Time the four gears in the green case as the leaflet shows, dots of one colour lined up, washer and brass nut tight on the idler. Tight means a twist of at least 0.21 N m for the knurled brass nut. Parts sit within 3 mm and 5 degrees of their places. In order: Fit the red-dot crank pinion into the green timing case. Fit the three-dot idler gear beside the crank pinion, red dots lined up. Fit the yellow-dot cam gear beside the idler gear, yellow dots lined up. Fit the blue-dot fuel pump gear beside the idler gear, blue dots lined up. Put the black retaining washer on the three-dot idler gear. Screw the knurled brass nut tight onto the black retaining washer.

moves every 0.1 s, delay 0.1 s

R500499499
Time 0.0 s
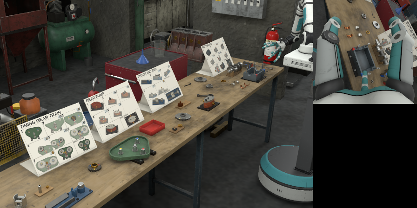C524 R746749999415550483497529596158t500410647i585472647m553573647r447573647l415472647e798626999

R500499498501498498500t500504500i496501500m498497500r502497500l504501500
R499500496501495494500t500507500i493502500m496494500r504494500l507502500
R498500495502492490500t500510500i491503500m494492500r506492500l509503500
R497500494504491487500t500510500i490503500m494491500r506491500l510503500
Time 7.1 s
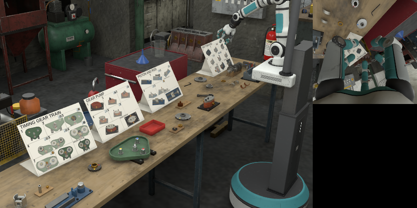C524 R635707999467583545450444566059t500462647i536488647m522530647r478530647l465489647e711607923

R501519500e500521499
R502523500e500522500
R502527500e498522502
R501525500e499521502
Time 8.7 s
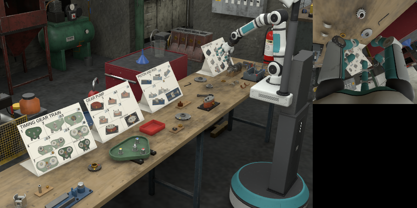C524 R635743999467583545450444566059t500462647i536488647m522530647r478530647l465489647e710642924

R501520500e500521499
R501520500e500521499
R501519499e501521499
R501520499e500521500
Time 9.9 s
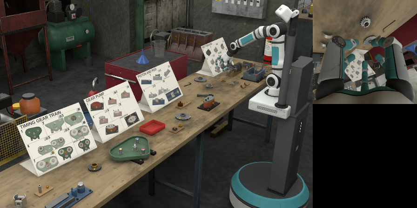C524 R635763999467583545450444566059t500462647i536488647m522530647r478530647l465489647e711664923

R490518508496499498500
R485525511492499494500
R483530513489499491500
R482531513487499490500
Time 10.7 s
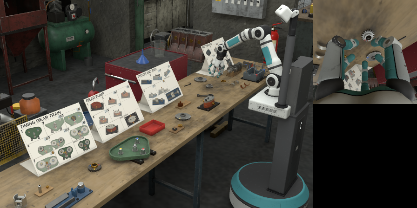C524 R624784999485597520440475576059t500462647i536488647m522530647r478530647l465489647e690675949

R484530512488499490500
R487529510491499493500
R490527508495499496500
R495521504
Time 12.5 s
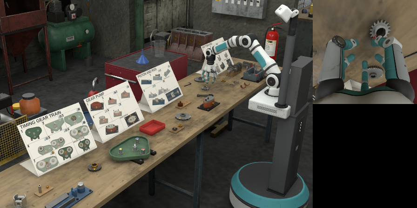C524 R614799999500600500435500576059t500462647i536488647m522530647r478530647l465489647e675693965

R480500473500494500500
R484512479500495500500
R490516487499497500500
R495512493
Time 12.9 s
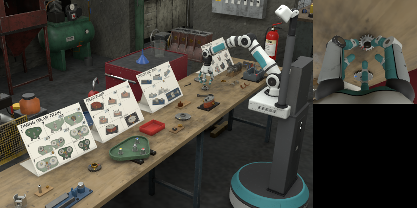C524 R606800999500600500429500571059t500462647i536488647m522530647r478530647l465489647e672692961

R499506497
hold
hold
hold
hold
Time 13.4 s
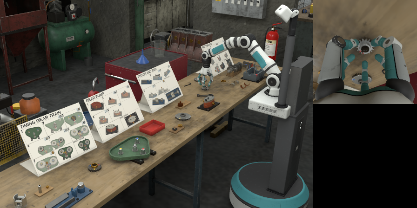C524 R605802999500600500429500570059t500462647i536488647m522530647r478530647l465489647e670693961

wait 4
R501507500t500502500i498501500m499499500r501499500l501500500
R501514500t500506500i495502500m497496500r503496500l505501500
R501514500t500509500i492503500m495493500r505493500l508503500
R501508500t500511500i490503500m494491500r507491500l510503500
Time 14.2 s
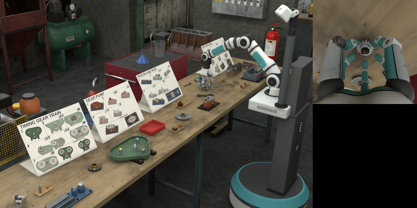C524 R605806999500600499429501570056t500464647i534489647m521529647r479529647l466489647e669694962

Rt500511500i489503500m493491500r507490500l511504500
Rt500511500i488504500m493490500r507490500l512504500
R501500500t500501500i494502500m497496500r500500499l505502500
Ri499500499m500499500l505502500
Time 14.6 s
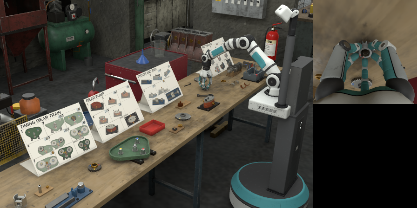C524 R605808999500600500429500570037t500475647i525492647m515521647r483523648l476492647e669695962

Rt500509496i489503495m495493496r509489494l508502496
R502499500t500519491i478507487m488482488r516479488l520506488
R503489500501499500500t500527485i467511478m481474479r521472480l530509478
R505477499501498501500t500528483i464511474m479470474r520472477l534509475
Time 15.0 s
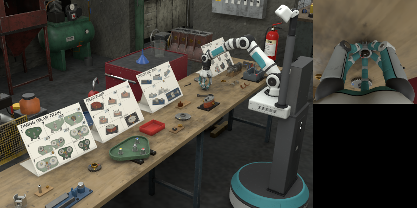C524 R605808999500600500429500570031t500476647i524493648m514520647r487519646l479494647e669695962

R511466497503493503500m480470475r519473478l532509476
R517462496505488504500l532509477
R520464496507485505500i464510475
R519468496508485506500
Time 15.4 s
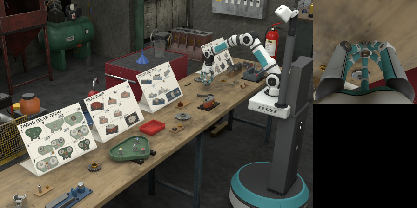C524 R608798999497600503424496565028t500478647i523493647m513519646r488517645l481494646e676686956

R519471496509486506500
R519471496509486505500
R519471496510486504500
R519471496511486504500
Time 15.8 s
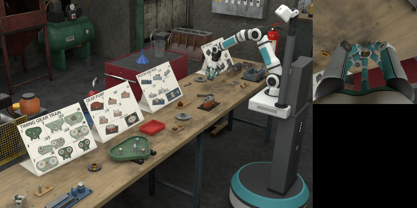C524 R616785999487598514413482545028t500478647i523493647m513519646r488516645l481494646e688675946

R520471496511486503500
R520471495511486503500t500526484m481469476r520474478l532508477
R519471495512487502500
R519472496512487502500
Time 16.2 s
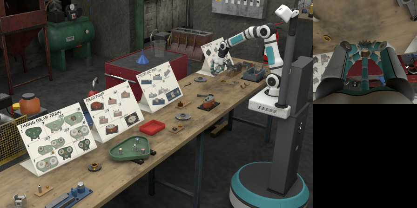C524 R623773999478594526407472522028t500478647i523493647m513519646r488516645l481494646e700667935

R519472496512487501500
R519472496512488500500
R519472496511489499500
R518474496509491498500
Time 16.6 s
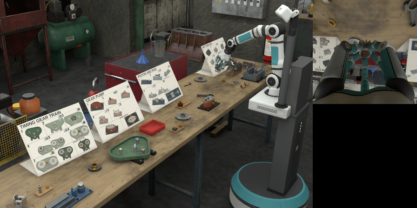C524 R632759999469587539405468495027t500477647i523493647m513519646r488516645l481494646e711664923

R514479497505495498500
R509485498502498499500
R505492500
Ri464510475m482469475r520475478l532507477
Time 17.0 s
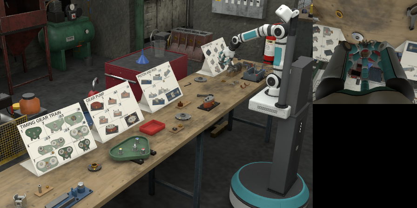C524 R637750999467584543406471483027t500477647i523493647m513519646r488516645l481494646e717663915

R501499500500500500500
hold
hold
hold
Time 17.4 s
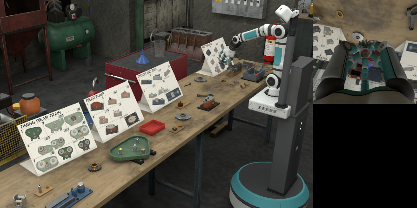C524 R638750999467584543406471483027t500477647i523492647m514518646r489517645l481494646e717663915

hold
B500503500
B499506500
R501498499 B499510500
B499513500
B498517500
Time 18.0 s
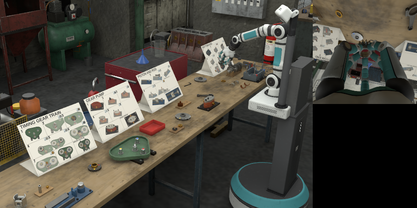C524 R637750999467584543406471483027t500477647i523492647m514518646r489517645l481494646e716663913

Rt501527484i464511475l532506478 B498520500
B498523500
B497526500
B497529500
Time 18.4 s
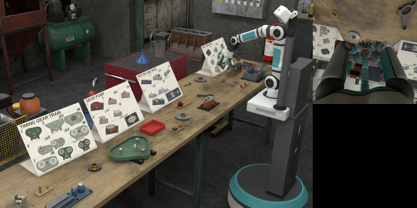C524 R632750999467584543406471483027t500477647i523492647m514518646r489517645l481494646e711663906

B497532500
B497535500
Rt501527484m481470476r519475479l531505479 B496537500
B496540500
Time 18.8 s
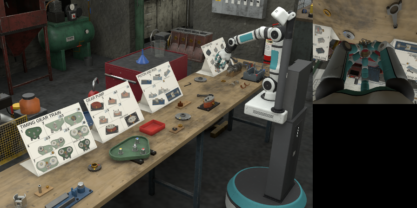C524 R625750997467584543406471483027t500477647i523492647m514518646r489516645l481494646e704663894

B495543500
B495546500
B495549500
Rt501526484i465511476m482470476r519476480 B495551500
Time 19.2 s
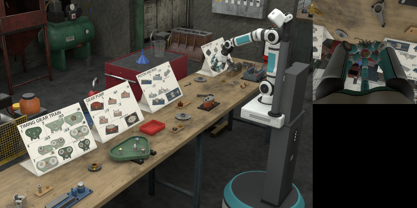C524 R617750984467584543406471483027t500477647i523492647m514518646r489516645l481493646e695663878

B495553500
B494555500
B494557500
B494559500
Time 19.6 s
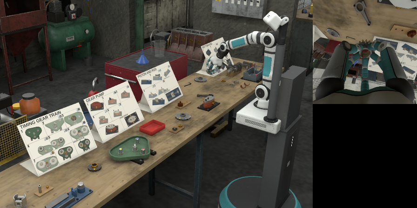C524 R604750962467584543406471483027t500477647i523492647m514518646r489516645l481493646e683663859

B494561500
B494562499
B494564499
B493565500
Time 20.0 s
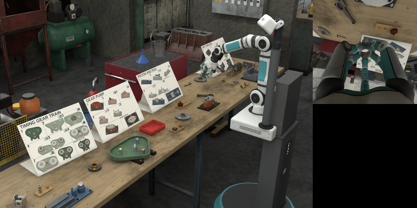C524 R590750940467584543406471483027t500477647i523492647m514518646r489516645l481493646e669663836

B493566500
Rt501527484i464511475r518476480 B493567500
Rt501527484l530505480 B493568500
Rt501527484 B493569500
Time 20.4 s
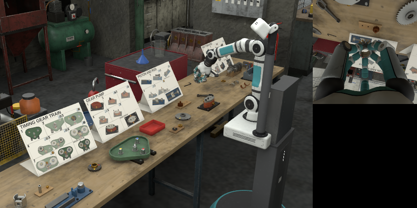C524 R576750915467584543406471483027t500477647i523492647m514518646r489516645l481493646e655663812

Rt501526484 B493569500
Rt501526484 B493570500
Rt501526484 B493570500
Rt501527484 B493570500
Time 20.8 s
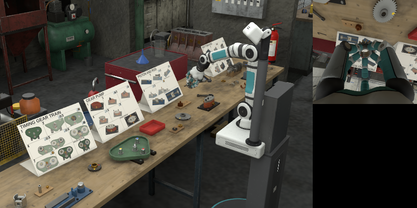C524 R562750893467584543406471483027t500477647i523492647m514518646r488516645l481493646e639663786

Rt501527484 B493570500
Rt501527484m482469475 B493570500
Rt501526484 B493569500
Rt501526484 B493568500
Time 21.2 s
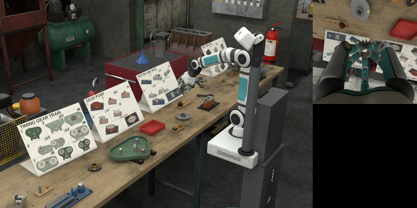C524 R544750864467584543406471483027t500477647i523492647m514518646r488516645l481493646e623663760

Rt501526484 B493568500
Rt501527484 B493567500
Rt501527484 B493566500
Rt502527484 B493564500
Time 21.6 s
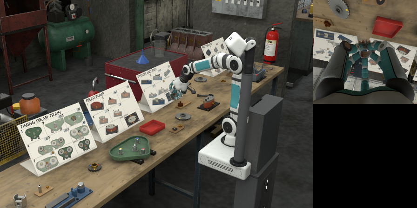C524 R531750842467584543406471483027t500477647i523492647m514518646r488516645l481493646e608663735

Rt502527484 B494563500
Rt502526484i464510475 B494562500
Rt502526484r518477481l529505481 B494560499
Rt502526484 B494558499
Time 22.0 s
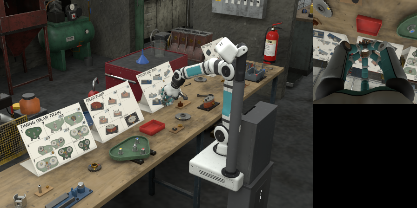C524 R514750815467584543406471483027t500477647i523492647m514518646r488516645l481493646e593663712

Rt502527484 B494556500
Rt502527484i464511475 B494555500
Rt502527484l530504481 B495552500
Rt502527484 B495550500
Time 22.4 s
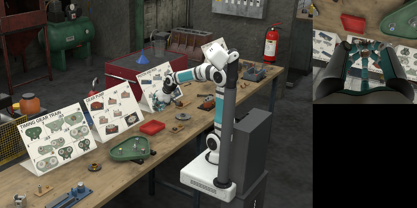C524 R502750794467584543406471484027t500477647i523492647m514518646r489516645l481493646e581663691

Rt502527484 B495547500
Rt502527484 B495545500
Rt502527484l529504481 B496542500
Rt502526484 B496540500
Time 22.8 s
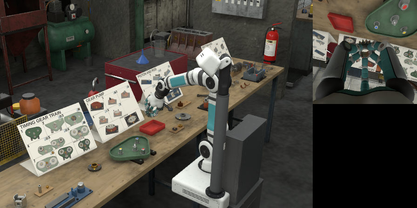C524 R491750776467584543406472484027t500477647i523492647m514518646r488516645l481493646e570663673

Rt502526484 B496537500
Rt502526485m482470476r518478482 B496534500
Rt502527484 B497531500
Rt502527484 B497528500
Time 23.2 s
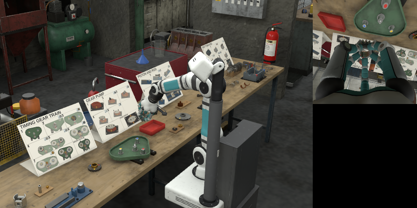C524 R482750762467584543406472484027t500477647i523492647m514518646r488516645l481493646e561663659

Rt502527484 B498524500
Rt502527484 B498521500
Rt502526484 B498518500
Rt502526485m483469476 B498515500
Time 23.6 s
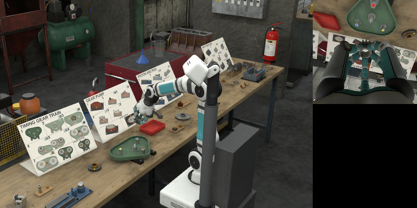C524 R477750753467584543406472484027t500477647i523492647m514518646r488516645l481493646e556663650

Rt502526485i464510476 B499512500
Rt502527484 B499509500
Rt502527484 B500505500
Rt502527484r517478482l528504482
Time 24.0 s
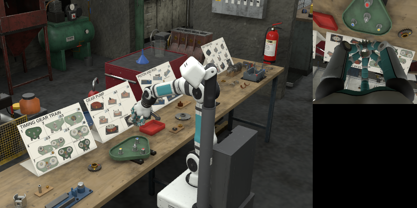C524 R474750748467584543406472484027t500477647i523492647m514517646r489516645l481493646e553663645

Rt502526484m482470476
Rt502526484
Rt502526484
Rt502526484
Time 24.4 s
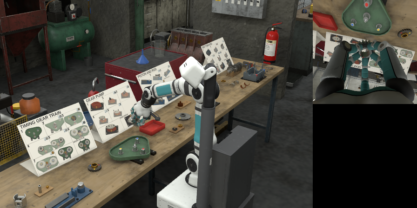C524 R474750748467584543406471484027t500477647i523492647m514517646r489516645l481493646e553663645

Rt502527484
Rt502527484
Rt502527484
Rt502527484r517478483l528503482
Rt502527484
Rt502527484i465511475
Rt502527484r516479483
Rt502526484
Rt502526484i465511476l528503483
Rt502527484
R501500500t502527484i464511475
R503509501500498498500t502527484l528504482
R505518503499495495500t503527484
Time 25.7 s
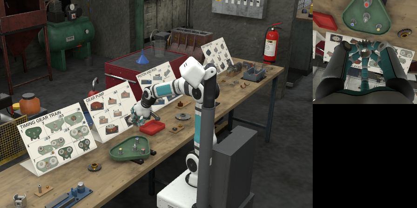C524 R474750748467584543406471484027t500477647i523492647m514517646r488516645l481492646e553663645

R505523505498491491500t503527484
R505523505496489489500t503527484
R505523505495488488500t503527484
R505522505494488488500t503527485i465510476l527504483
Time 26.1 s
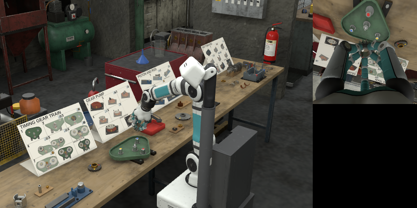C524 R476759750473589537405482473027t500477647i523492647m514517646r488516645l481493646e548663651

R505523504493488488500t503527484
R505523504493487489500t503527484m483470477r516480484
R505522505493487490500t503527484
R504522505492487490500t503526484
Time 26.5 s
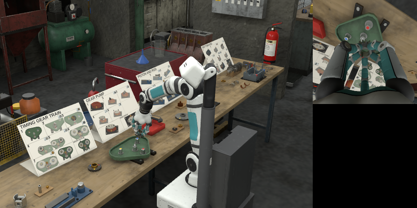C524 R477769751482595525409494459027t500476648i523492647m514517646r488516645l481492646e541666662

R504523504492487491500t503526484
R504523504491487492500t503526484
R505522504492487493500t503527484
R505521504493488494500t503527484
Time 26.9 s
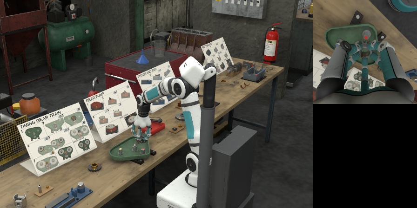C524 R479781753494599509420500440027t500476647i523492647m514517646r488516645l481493646e534670673

R504520503495491496500t503527484i464510475
R503519502498494498500t503527484
R502516501499497499500t503527484i465510476l527503483
R501512499t503527484
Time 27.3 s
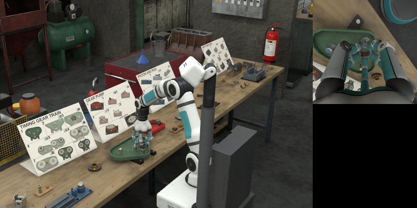C524 R481790755500600500429500430027t500477647i523492647m514517646r488516645l481493646e529675681

R501510499t503527484
R501510499t503527484
R501511500t503527484m484470477
R501511500t503527484
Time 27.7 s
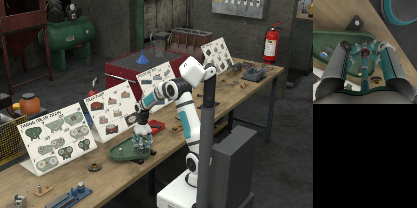C524 R481795754500600500430500429027t500477647i523492647m514517646r488516645l481492646e527676684

R501510500t503527485m484471478l527503484
R501509500t503527485
R501505500t503527484r516480485
Rt503526484
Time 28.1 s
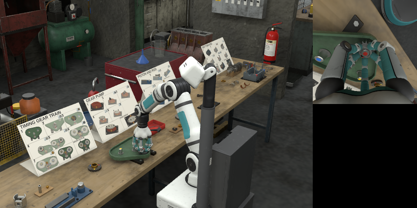C524 R481800754500600500429500429027t500477647i523492647m514518646r488516645l481492646e526678685

Rt503526484r516481485
Rt503526485l526503484
R502503500t502520489i472508484m487478485r512485489l520503489
Rt501507497i490503496m496491496r504494497l507501497
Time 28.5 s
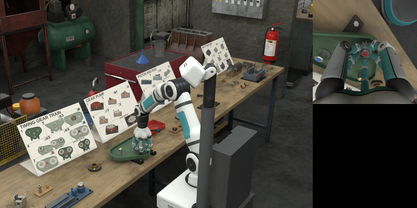C524 R481801754500600500429500429027t500477647i523492647m513518646r488516645l481493646e526678685

Rt500499500i500499500m500499500r500499500l500499500
Ri501499500m501500500r500500499l500499500
Rt500499500r500500499l500499500
Rt500499500i501499500m501500499r500500499l500499499
Rt500496500i503498500m502501499r499502500l498498499
Rt500492500i506497500m504505499r496505500l492497499
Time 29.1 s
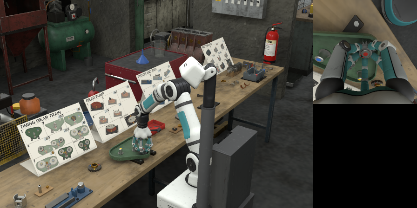C524 R481801754500600500429500429032t500475647i525492647m514520647r487518646l479493647e526678686

Rt500488500i510496500m507508500r493510501l488497500
Rt500488500i511496500m506508500r494508501l491498501
Ri510496501m504505501r497505501l494499501
R501501499t500500499i508497501m502504501r498503501l498500500
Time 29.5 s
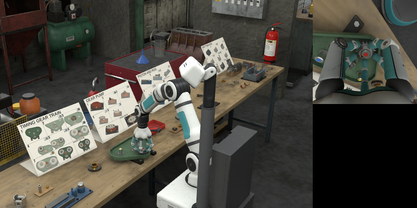C524 R481801755500600500429500429049t500465647i530490646m519525646r482525646l470490646e526678686

R501499499t500503500i502500501r500501500
R501489499i497502500m502504502
R499478498i495502500
R489469492502504502500t500501500m499499500
